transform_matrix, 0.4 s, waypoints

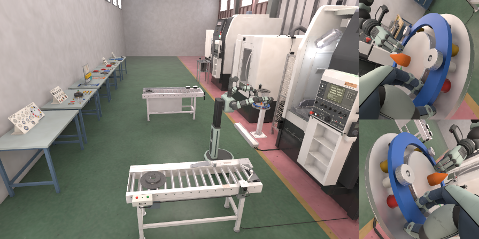R 649 -88 1169, 16 9 -98, -8 99 8, 18, tips 13 26 104, 21 56 105, 6 58 104, -8 36 47. L 628 144 1169, 17 -6 -98, -10 99 -8, 20, tips 13 -22 104, 19 -53 105, 7 -55 105, -8 -36 47. Base. Camera -1129 -2932 2307, 13 90 -41, 99 -14 1
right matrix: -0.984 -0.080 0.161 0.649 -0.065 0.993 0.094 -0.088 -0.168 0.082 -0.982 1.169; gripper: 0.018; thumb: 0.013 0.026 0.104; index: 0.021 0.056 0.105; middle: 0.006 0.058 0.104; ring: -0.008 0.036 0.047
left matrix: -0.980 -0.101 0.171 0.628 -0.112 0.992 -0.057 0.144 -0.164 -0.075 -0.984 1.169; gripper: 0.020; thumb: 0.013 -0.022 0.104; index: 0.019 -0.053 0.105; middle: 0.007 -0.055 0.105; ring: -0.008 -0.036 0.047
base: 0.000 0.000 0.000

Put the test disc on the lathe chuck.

right matrix: -0.984 -0.083 0.159 0.647 -0.070 0.993 0.090 -0.087 -0.166 0.078 -0.983 1.174; gripper: 0.002; thumb: 0.015 0.055 0.090; index: 0.019 0.043 0.101; middle: 0.005 0.046 0.100; ring: -0.008 0.035 0.048
left matrix: -0.980 -0.107 0.169 0.626 -0.117 0.992 -0.051 0.145 -0.162 -0.069 -0.984 1.173; gripper: 0.004; thumb: 0.015 -0.047 0.095; index: 0.018 -0.044 0.102; middle: 0.005 -0.043 0.101; ring: -0.008 -0.035 0.048
base: 0.010 0.001 0.000
